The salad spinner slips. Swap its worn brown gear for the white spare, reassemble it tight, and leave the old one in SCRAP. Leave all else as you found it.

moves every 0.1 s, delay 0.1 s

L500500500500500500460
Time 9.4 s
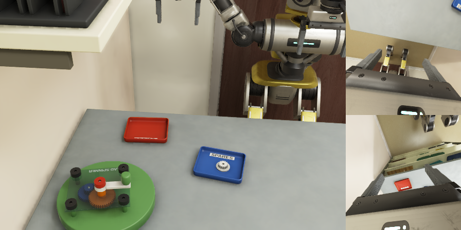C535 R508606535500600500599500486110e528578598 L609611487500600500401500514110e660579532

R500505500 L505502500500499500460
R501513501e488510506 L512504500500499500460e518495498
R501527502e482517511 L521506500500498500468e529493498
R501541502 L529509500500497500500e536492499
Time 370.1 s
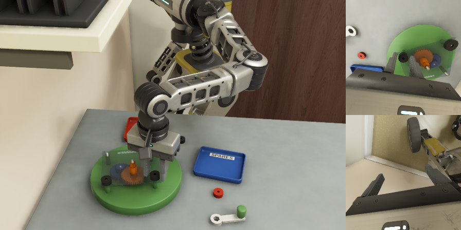C535 R481769635500600500546500411110e520656654 L493654408500600500402500519033e551605452

L501499500500445500500
L500500500500443500500
L500501500500443500500
L500500500500442500500
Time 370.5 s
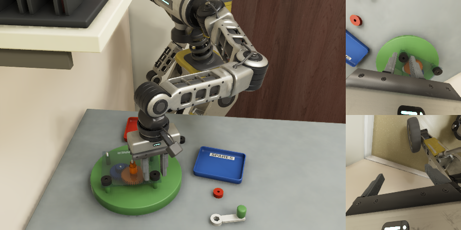C535 R481769635500600500546500411110e520656654 L493654408500600500422500437033e551605452

L500500500500442500500
L500500500500442500500e501497500
L500500500500442500500
L500500500500443500500
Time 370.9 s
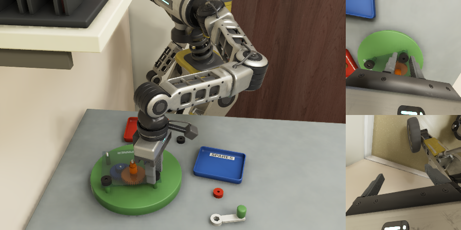C535 R481769635500600500546500411110e520656654 L493654408500600500499500400033e551604452

L500501500500443500500
L500500500500442500500
L500499500500442500500
L500500500500443500500
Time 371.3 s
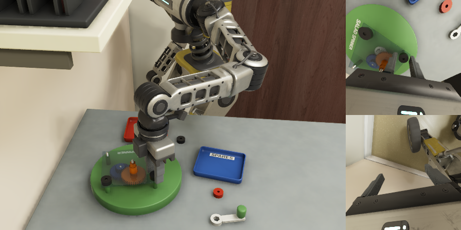C535 R481769635500600500546500411110e520656654 L493654408500600500568500427033e551605452

L500500500500443500500
L500500500500442500500
L500500500500442500500
L500500500500443500500
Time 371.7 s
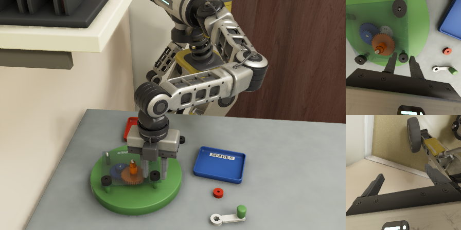C535 R481769635500600500546500411110e520656654 L493654408500600500600500505033e551605452

L500500500500443500500
L500500500500442499500
L500500500500442499500
L500500500500443500500
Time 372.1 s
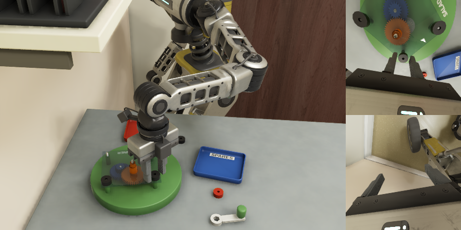C535 R481769635500600500546500411110e520656654 L493654408501600500551500586033e550606452

L500500500500443500500
L500500500500444500500e501497500
L500500500500462500500
L500500500500485500500
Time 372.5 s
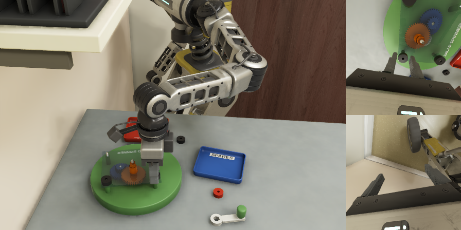C535 R481769635500600500546500411110e520656654 L493654408500600500490500599033e550605452

L500500500500497500500
hold
L500500500500500500467
hold
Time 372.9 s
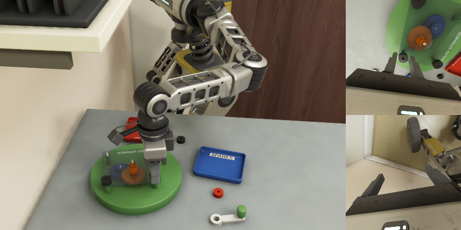C535 R481769635500600500546500411110e520656654 L493654408500600500487500599024e550605452

hold
hold
L500500500500502500500
L500500500500520500500
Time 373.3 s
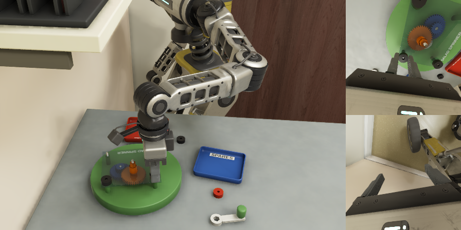C535 R481769635500600500546500411110e520656654 L493654408500600500492500600024e550605452

L500500500500543500500
L500500500500554500500
L500500500500557500500
L500500500500558500500
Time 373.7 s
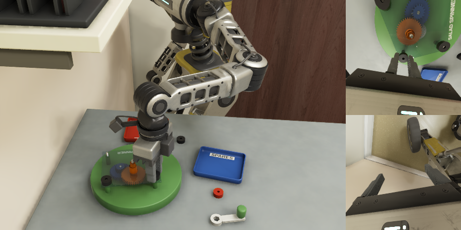C535 R481769635500600500546500411110e520656654 L493654408500600500567500574024e550605452

L500500500500558500500
L500500500500557500500
L500500500500557500500
L500500500500558500500
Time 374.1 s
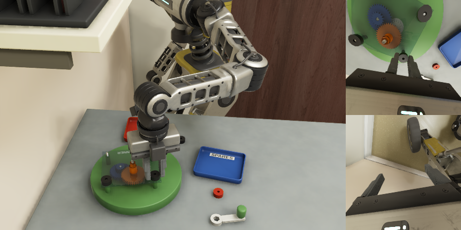C535 R481769635500600500546500411110e520656654 L493654408500600500600500497024e551605452

L500501500500558500500
L500501500500558500500
L500501500500557500500
L500501500500557500500
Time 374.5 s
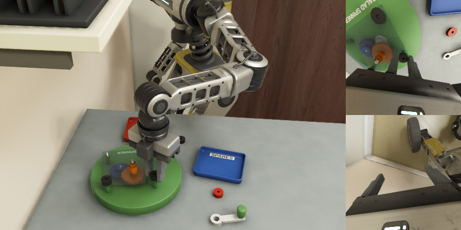C535 R481769635500600500546500411110e520656654 L493654408500600500570500429024e551605452

L500501500500558500500
L500501500500558500500
L499501500500558500500
L499501500500558500500
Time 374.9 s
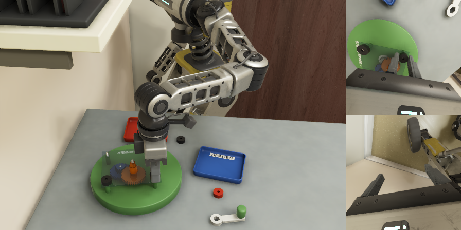C535 R481769635500600500546500411110e520656654 L493654408500600500479500402024e551605452

L499501500500558500500
L500501500500557500500e501497500
L500501500500557500500
L500501500500558500500
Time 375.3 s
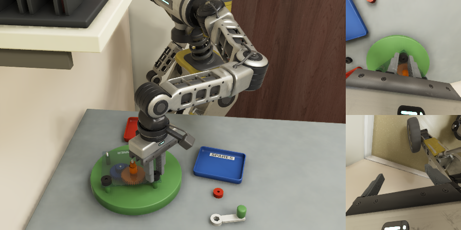C535 R481769635500600500546500411110e520656654 L493654408500600500418500443024e551605452

L500501500500558500500
L500501500500558500500
L500501500500556500500
L500501500500538500500
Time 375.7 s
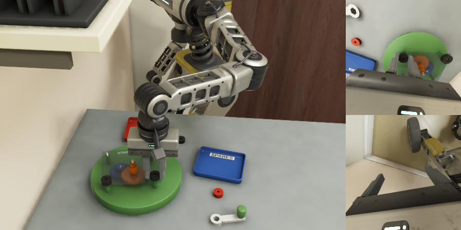C535 R481769635500600500546500411110e520656654 L493654408500600500405500533024e551605451

L500501500500515500500
hold
hold
L500501500500500500510
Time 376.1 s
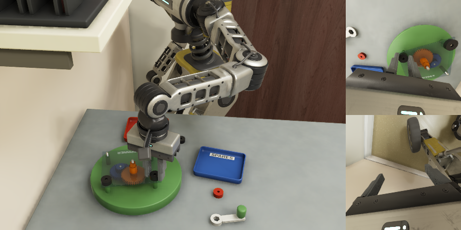C535 R481769635500600500546500411110e520656654 L493654408500600500408500539024e550605452

L500501500500500500509
hold
hold
L500499500500490500500
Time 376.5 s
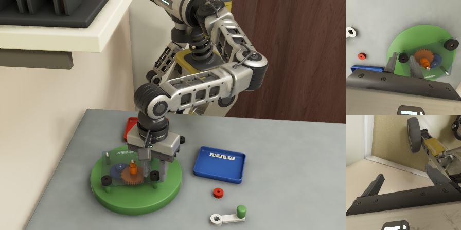C535 R481769635500600500546500411110e520656654 L493655408500600500408500539033e550605452

L500499500500468500500
L500499500500450500500
L500500500500444500500
L500500500500443500500
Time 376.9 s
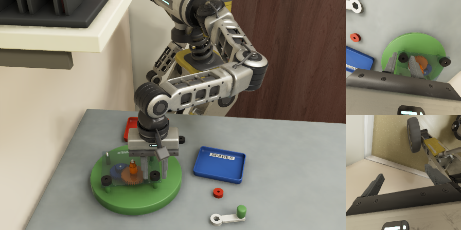C535 R481769635500600500546500411110e520656654 L493654408500600500403500476033e551605452

L500500500500442500500
L500500500500442500500
L500500500500443500500
L500500500500443500500
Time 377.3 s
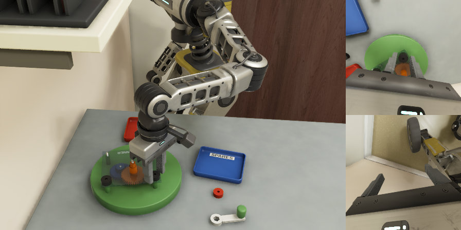C535 R481769635500600500546500411110e520656654 L493654408500600500466500406033e551605452

L500500500500442500500e501498500
L500500500500442500500
L500500500500443500500
L500500500500443499500
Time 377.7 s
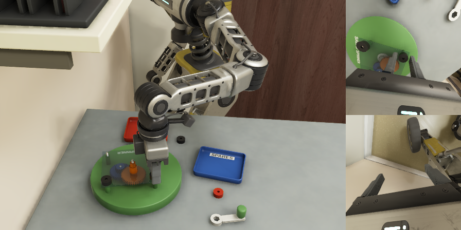C535 R481769635500600500546500411110e520656654 L493654408500600500550500413033e551605452

L500500500500442499500
L500500500500442500500
L500500500500443500500
L500500500500443500500
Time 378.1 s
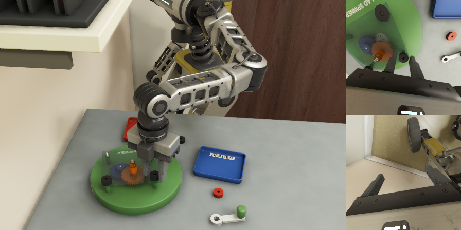C535 R481769635500600500546500411110e520656654 L493654408500600500596500472033e550606452

L500500500500442500500
L500500500500442500500
L501500500500442500500
L500500500500443500500e501498500
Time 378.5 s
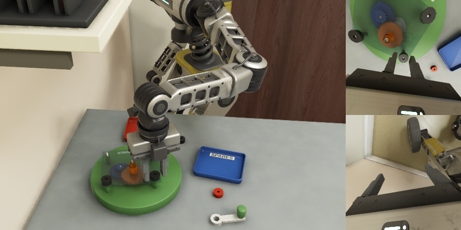C535 R481769635500600500546500411110e520656654 L493654408500600500576500565033e551606452

L500500500500443499500
L500500500500442499500
L500500500500442500500
L500500500500452500500
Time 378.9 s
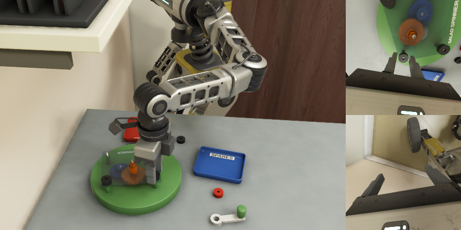C535 R481769635500600500546500411110e520656654 L493654408500600500510500599033e550606452

L500500500500474500500
L500500500500492500500
hold
hold
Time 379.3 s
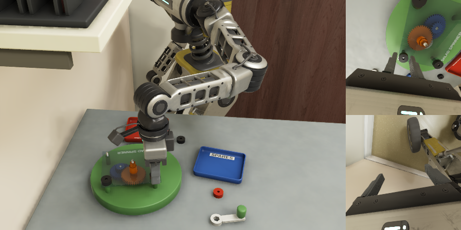C535 R481769635500600500546500411110e520656654 L493654408500600500487500599033e550606452

L500500500500500500467
hold
hold
hold
L500500500500509500500
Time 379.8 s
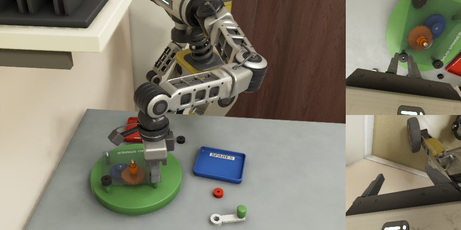C535 R481769635500600500546500411110e520656654 L493654408500600500487500599024e550606452

L500500500500532500500
L500500500500550500500
L500500500500556500500
L500500500500558500500
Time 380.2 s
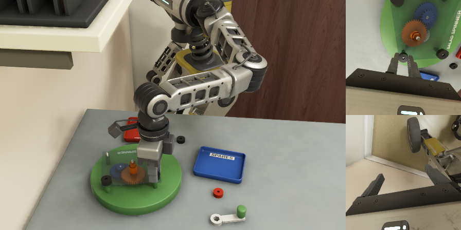C535 R481769635500600500546500411110e520656654 L493654408500600500549500587024e550606452

L500500500500558500500
L500500500500558500500
L500500500500558500500
L500500500500557500500
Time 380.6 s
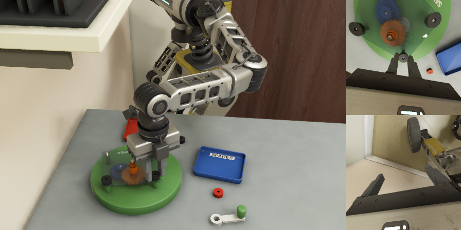C535 R481769635500600500546500411110e520656654 L493654408500600500596500529024e550606452

L500500500500557500500
L500500500500558500500e500496499
L500500500500558500500
L500500500500557500500
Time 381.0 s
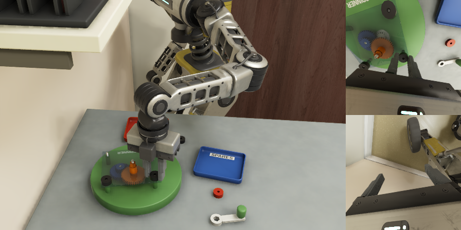C535 R481769635500600500546500411110e520656654 L493654408500600500584500445024e551605452

L500500500500557500500
L500500500500558500500
L500500500500558500500
L500500500500558500500
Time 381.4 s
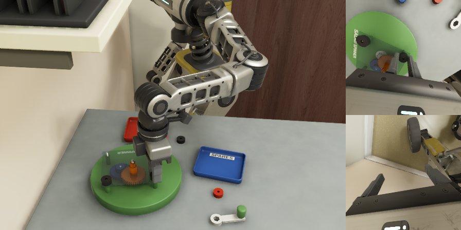C535 R481769635500600500546500411110e520656654 L493654408500600500512500401024e551605452

L500500500500558500500
L500500500500557500500
L500500500500557500500
L500500500500558500500
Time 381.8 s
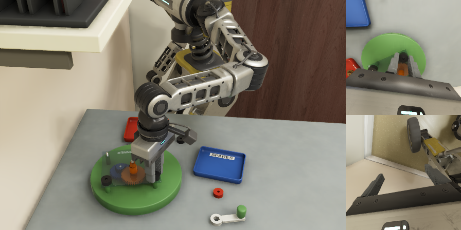C535 R481769635500600500546500411110e520656654 L493654408500600500424500435024e551605452

L500500500500558500500
L500500500500558500500
L500500500500558500500
L500500500500548500500
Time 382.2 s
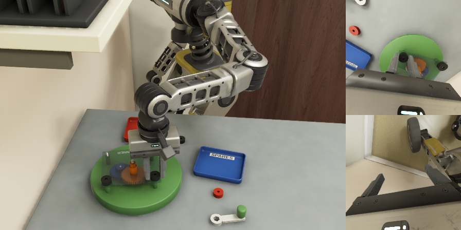C535 R481769635500600500546500411110e520656654 L493654408500600500401500516024e551605452

L500500500500526500500
hold
hold
L500500500500500500510
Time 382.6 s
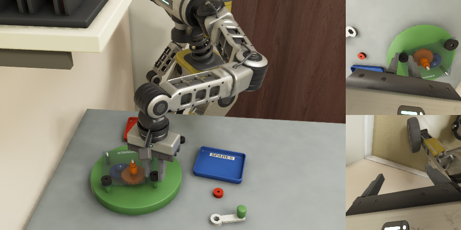C535 R481769635500600500546500411110e520656654 L493654408500600500408500538024e551605452

L500500500500500500509
L500500500500498500500
L500500500500480500500
L500500500500458500500
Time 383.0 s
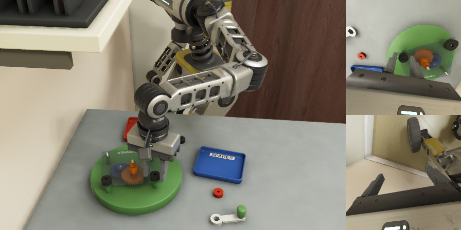C535 R481769635500600500546500411110e520656654 L493654408500600500406500534033e551605452

L500500500500446500500
L500500500500443500500
L500500500500442500500e500496499
L500500500500442500500
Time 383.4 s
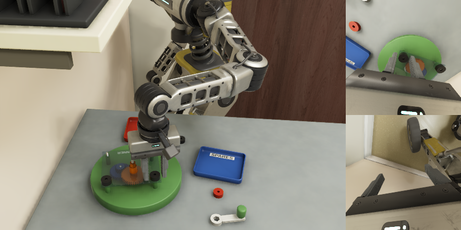C535 R481769635500600500546500411110e520656654 L493655408500600500416500446033e551605452

L500499500500442500500
L500500500500443500500
L500500500500443500500
L500500500500442500500
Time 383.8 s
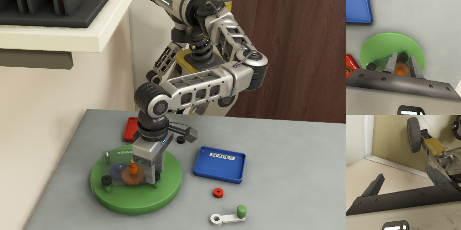C535 R481769635500600500546500411110e520656654 L493654408500600500487500401033e551605452

L500500500500442500500
L500500500500443500500
L500500500500443500500
L500501500500442500500
